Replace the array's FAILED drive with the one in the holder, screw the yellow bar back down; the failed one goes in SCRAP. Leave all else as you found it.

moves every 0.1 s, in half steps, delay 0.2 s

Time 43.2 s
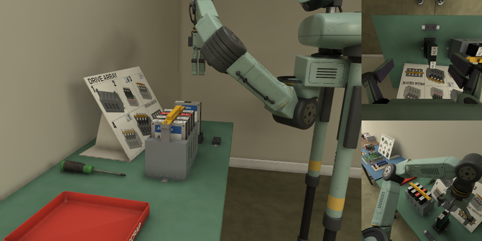C515 R519532534500600500479500402120e528508452

hold
R500494500
R500480500e500482500
R500464500e500464500
R500452500e500452500
R500456500e500454500
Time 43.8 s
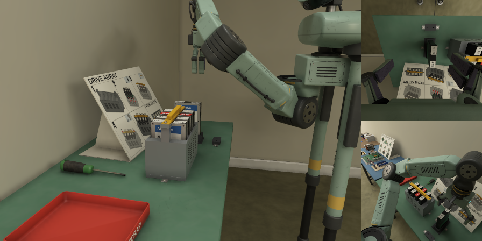C515 R519528534500600500479500402120e528504452

R500462500e498458498
R500478500
hold
hold
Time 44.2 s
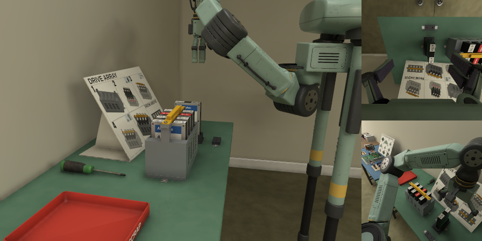C515 R519521534500600500479500402120e528496452

hold
hold
hold
B500502500
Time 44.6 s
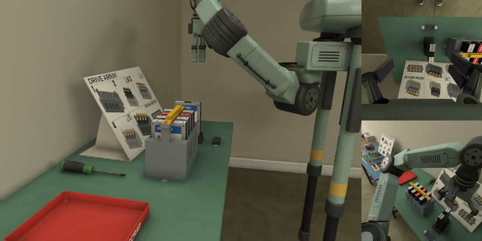C515 R519521534500600500479500402120e528496452

B500505500
B500510500
B500516500
B500521500
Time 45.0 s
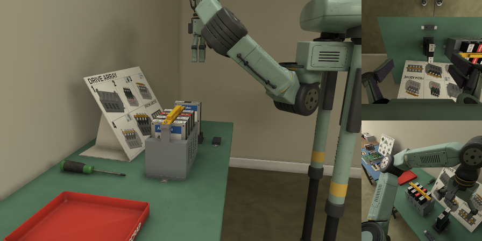C515 R519521533500600500479500402120e527496450

B500525500
B501530500
B501533500
B500537500
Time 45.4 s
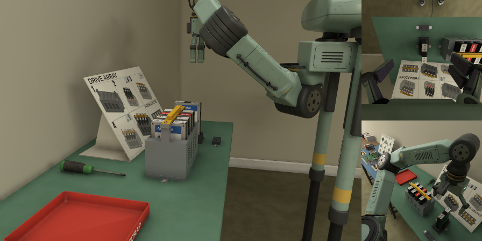C515 R516521521500600500479500402120e525496441

B500540500
B500543500
B501544500
B501545500
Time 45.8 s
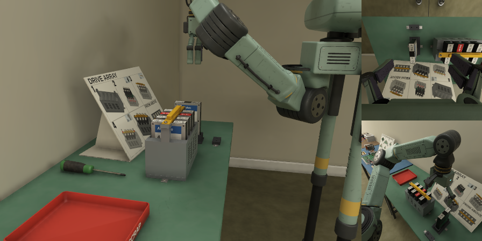C515 R513521507500600500479500402120e522496425

B501546500
B500545500
B500545500
B500545500
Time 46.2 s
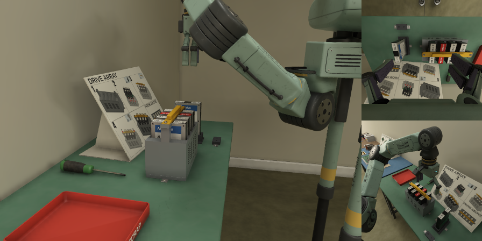C515 R509521489500600500479500402120e517496407

B500543501
B500541501
B501537500
B501535499
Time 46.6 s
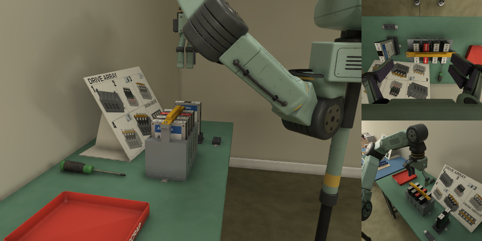C515 R505521470500600500479500402120e514496389

B500531500
B500526500
B500522500
B500517500
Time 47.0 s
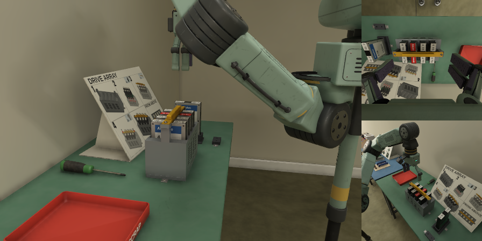C515 R502520458500600500479500402120e511496377

B500512500
B500507500
hold
hold
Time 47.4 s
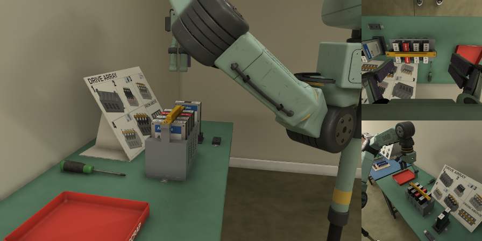C515 R501521453500600500479500402120e510496371

hold
R484512500500500500460
R462526499500500500460
R438544498500500500460
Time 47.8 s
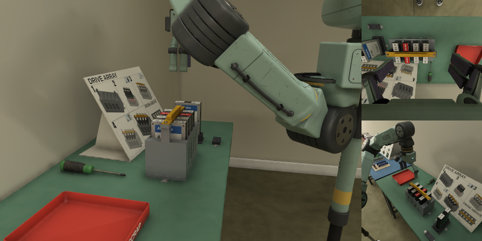C515 R499522453500600500479500402118e509496371

R421556500500500500460
R409566499500500500460
R400572498500500500460
R393576499500500502462e475542507
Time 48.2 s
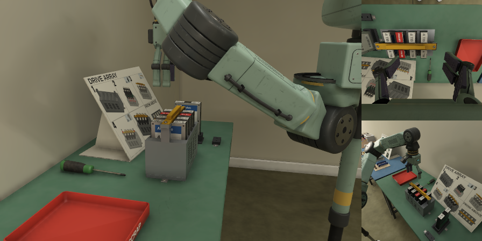C515 R483534453501600500479500402085e504504372

R393576499
R395574499
R395574499502498502500
R395576499
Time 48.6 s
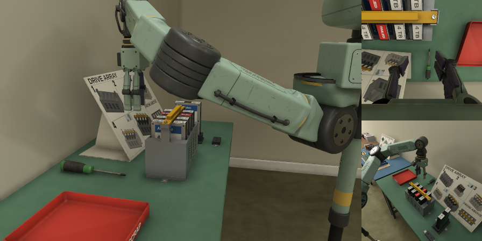C515 R461549453501600499479500402052e499513375

R395574499
R395574499
R395574499500500502500
R403568498
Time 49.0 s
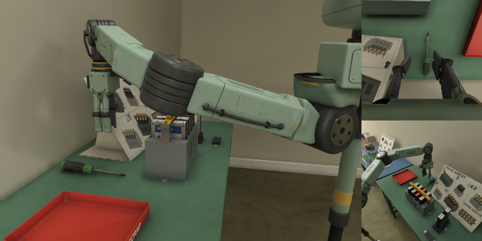C515 R443562453501600500479500402052e493522381

R415558500
R438544498
R458530499
R478514499
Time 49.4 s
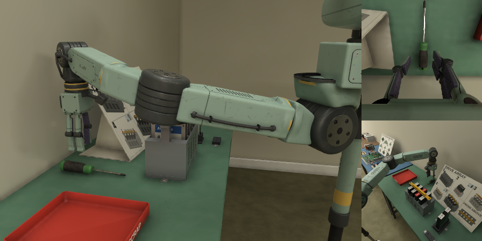C515 R426575452501600500479500402052e489529391

R492504501
hold
hold
hold
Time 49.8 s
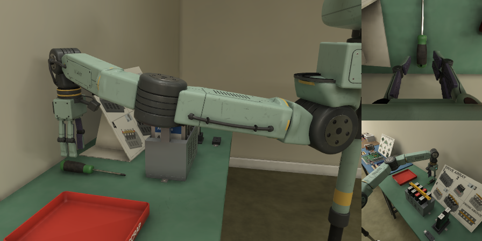C515 R423577452500600500479500402052e489530392

R498514500
R498530500500502500500
R498548500
R498554502500502500500
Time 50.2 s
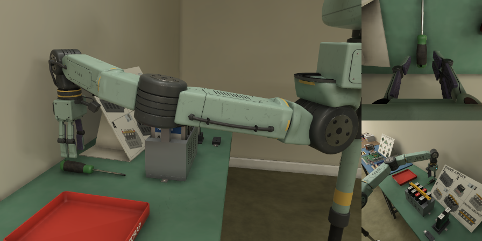C515 R423579452500600500479500402052e489531392

R500550500
R500540500
R500528500
R500520502
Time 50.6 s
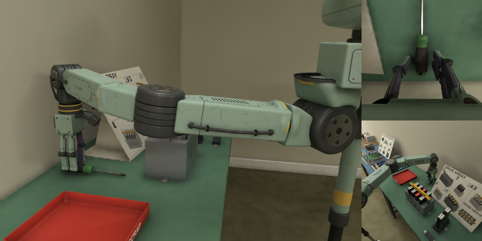C515 R422590452500600500478500402052e488536391

hold
hold
hold
R500500500500500500460
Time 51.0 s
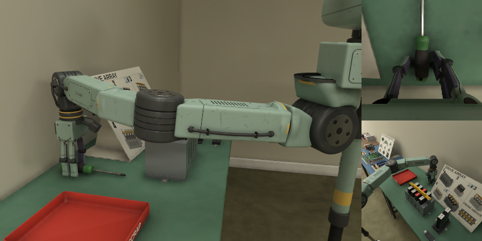C515 R422592452500600500478500402052e488537391

R500500500500500500460
R500500500500500500460
R500500500500500500460
R500502500500500500460
hold
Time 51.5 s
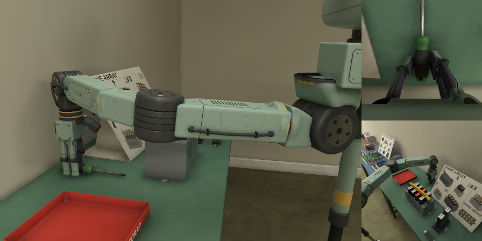C515 R422592452500600500478500402033e488537391

hold
hold
hold
hold
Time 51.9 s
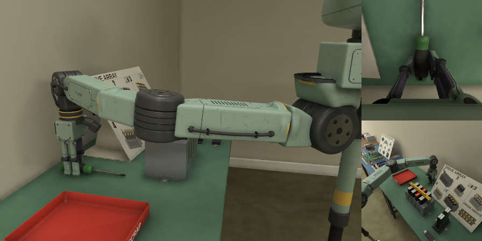C515 R422592452500600500478500402032e488537391

R500486500500494500500
R500466498500486500500
R504440486500474500500
R510426467500466500500
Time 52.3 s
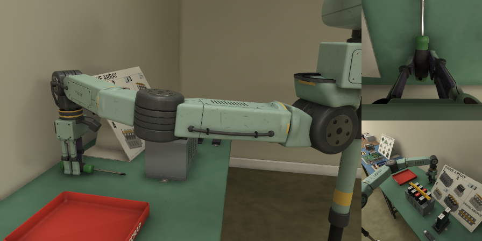C515 R422589452500600500483500402032e488536391

R519436430500466500500
R529454395500470500500
R535472375500476498500
R540478370500478498500
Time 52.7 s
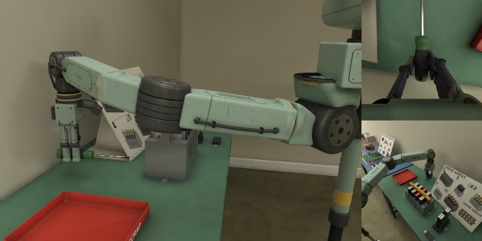C515 R426577440499600500505500400032e492529379

R551480379500478498500
R563476383498474498500
R576474407490464501500
R583472430479450505500
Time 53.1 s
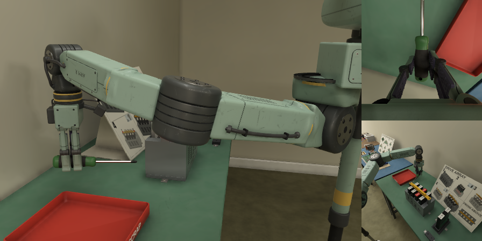C515 R436572414499600500522500402032e504526356

R592472453472438511500
R601470466470432514500
R610468477470432518500
R615466484471434521500
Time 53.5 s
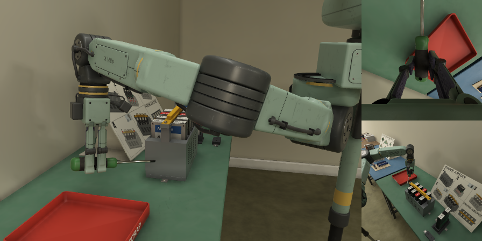C515 R458566403494597479564488424032e517516346

R618466488473434527500
R616468488472436529500e539438509
R603470497474442529500e519460512
R580474506481454526500e507464523
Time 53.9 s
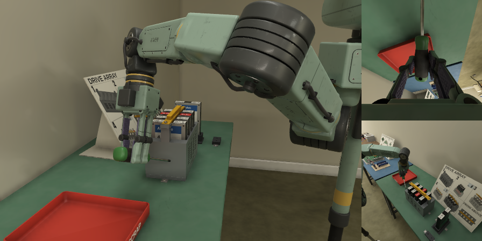C515 R481559400489589456593493463032e527501345

R553480525488472515500e496466532
R538482539
R523478545506498499500
R511472542515500496500
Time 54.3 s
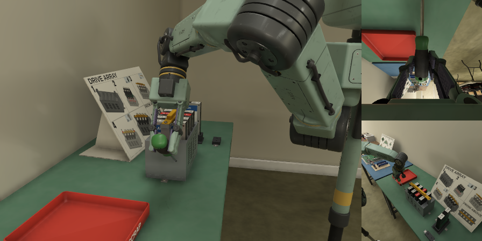C515 R492555405489585448598500479032e527495351

R506468533519500496500
R506470535521500496500
R506472533519500496500
R506474531519500494500
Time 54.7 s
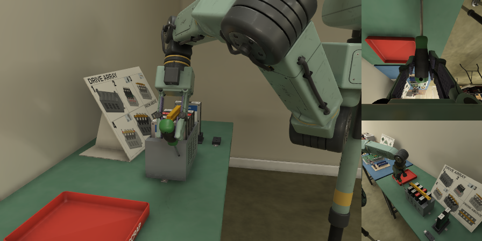C515 R493549411490590457598500479031e527494352

R506476531519500494500
R506476533521500495500
R508478535521500495500
R508480535521500496500
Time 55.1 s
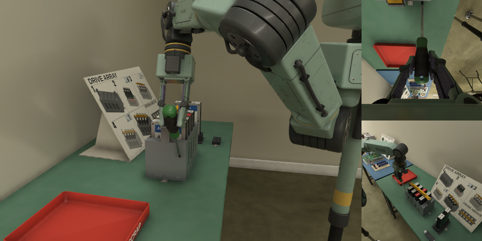C515 R495544418494595469598500480031e526495352

R508484537521500496500
R508486537521500496500
R508486537519500496500
R508488537519500496500
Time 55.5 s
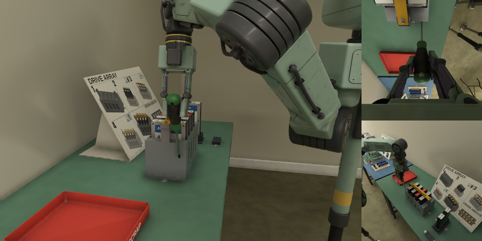C515 R496541425496598480598500479031e524496352

R507490539519500496500
R508494537519500496500
R507496539521500495500e476528499
R508498535519500496500e466542500
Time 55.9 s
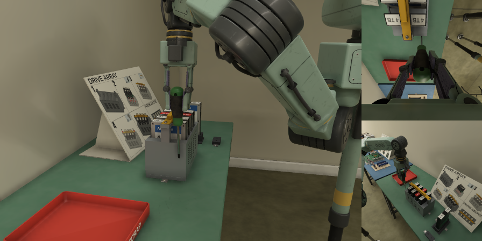C515 R498539433498600492598500479031e522498353

R505498523512500497500e472536501
R501500506506500499500e490518497
R497496490
R497488475
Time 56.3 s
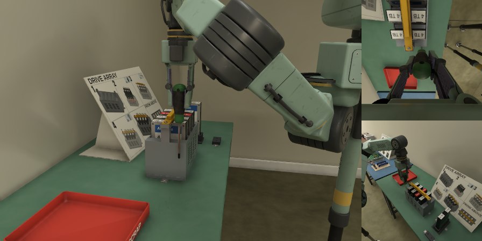C515 R498538437500600499598500479031e517503353

R505464462
R513444459
R511456473
R505482491
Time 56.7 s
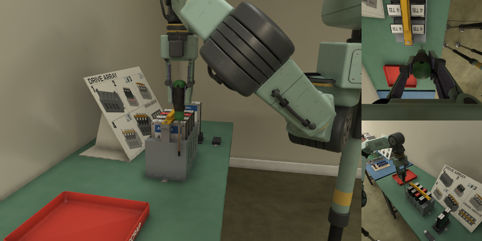C515 R499532430500600500598500479031e521503349

hold
hold
R500500500
hold
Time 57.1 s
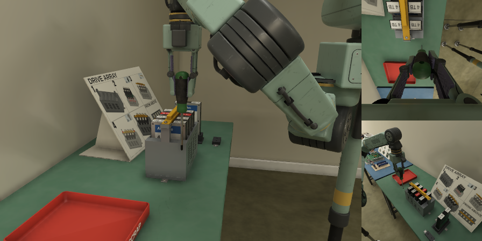C515 R500530429500600500598500479031e522503349

hold
R498482502500540500500
R498462502502582500500e472514519
R496450503502606500500e477504521
R496448503500612502500e496482520
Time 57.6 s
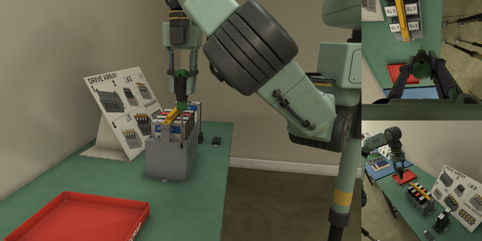C515 R500525430500600501584500446031e519505350

R493452505500616502500e506470519
R491458511500618502500e510464517
R484468518502620502500e504470521
R477476525501620504500e495478528
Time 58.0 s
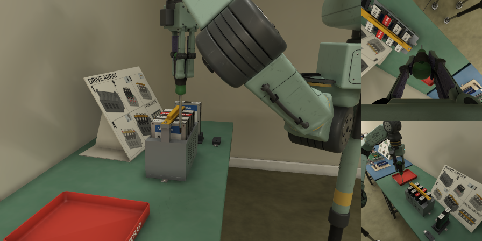C515 R498516431500600501528501404031e519500354

R470486533501618504500e482490532
R467494536501616504500e475494537
R469498537500604504500e476498533
R476500529500584504500e480500528
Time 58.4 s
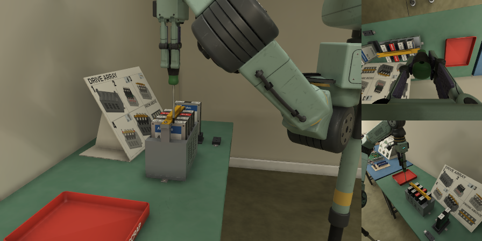C515 R492513438500600502439502421031e515497361

R486500516500550502500e490500515
hold
hold
hold
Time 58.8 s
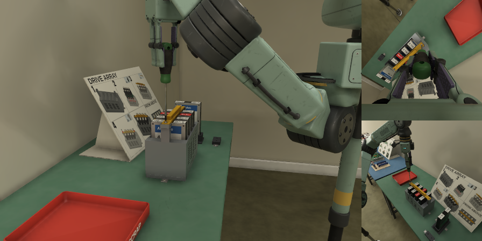C515 R489513441500600502418501443031e513497365

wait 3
R502500502
R501504504
R502510502
R500512500500492500500
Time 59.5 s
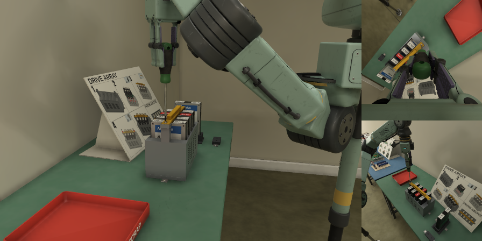C515 R489513441499600502418501442031e513497365

R498508498502452498500
R498508500500406498500e529472490
R498508500500380496500e533470492
R500508500500372496500e523480495
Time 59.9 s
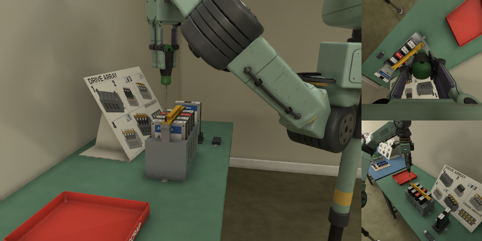C515 R490514441499600503440502420031e516494363

R498508498500370496500e511494493
R500506498500372496500e502500496
R500506498503374494500e500502496
R500506498503372494500e500502496
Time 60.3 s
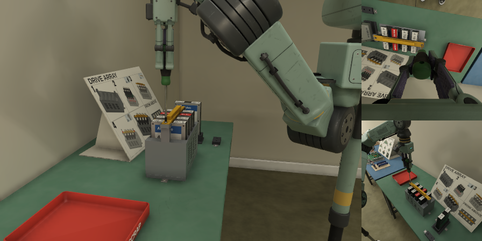C515 R490514441499600502525503403031e519491363

R500506500501372494500e498502498
R502506500501372494500e498504498
R502506500500372496500e498504498
R502506500502370496500e499506496
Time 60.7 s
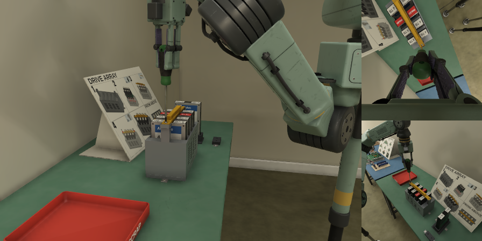C515 R490514441499600502586502449031e519491362

R502506500503370494500e498504498
R502506500503372494500e498504498
R502506502503374494500e498504498
R502506502503374494500e496504500
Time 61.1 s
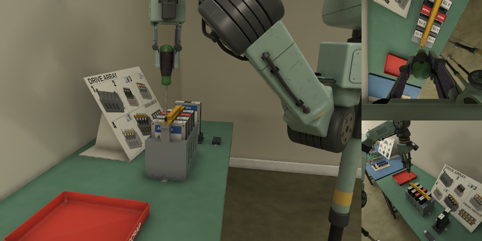C515 R490514441498600502593501536031e520491362

R500506504503372494500e496504500
R500506504503372494500e496506500
R500506504502372496500e496506500
R500506504502372496500e496506498
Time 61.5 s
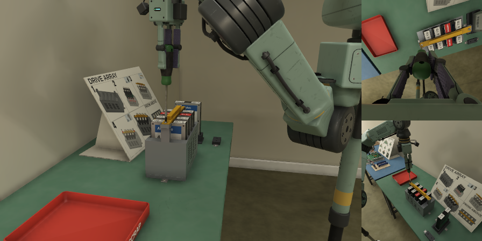C515 R490514441499600502530499595031e519491363

R498506504502372496500e496506498
R498506504502382496500e496506498
R498506502502424496500
R498506502502468498500e499504496
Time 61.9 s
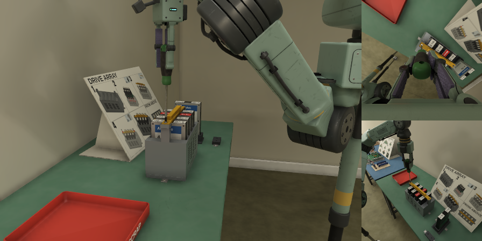C515 R490514441499600501437498578031e519491363

hold
R500506502
R500504502
R500498500
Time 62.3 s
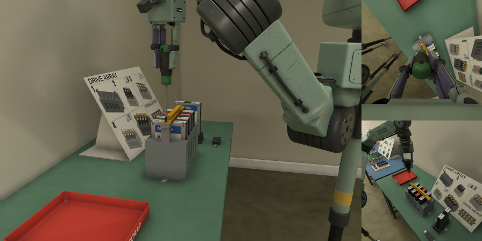C515 R490514441499600502427498568031e519491363

R500492500502508500500e492508501
R500490500502550500500e469530504
R500494498500596502500e459540509
R500500498500620504500e473528507
R500500498500624504500e492510501
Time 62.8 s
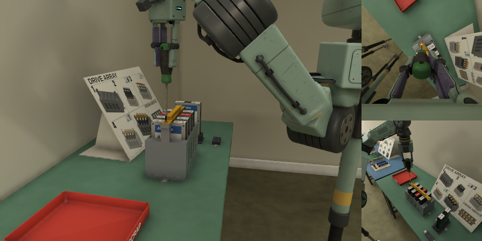C515 R490513441499600503444497583031e514496364

R502498498500626504500e500500500
R500500498498626504500e502498500
R500502498500626504500e502500498
R498500498500624504500e502500498
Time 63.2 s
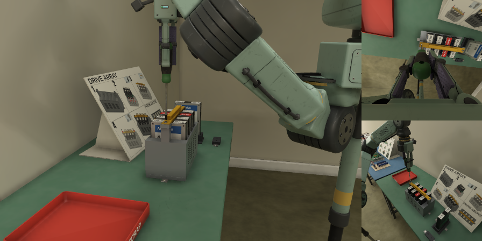C515 R490513441499600502540498592031e513497364

R498498498500628504500e500500498
R498500500500626504500e500498500
R498500500500626504500e500498500
R498500500500626504500e500500500
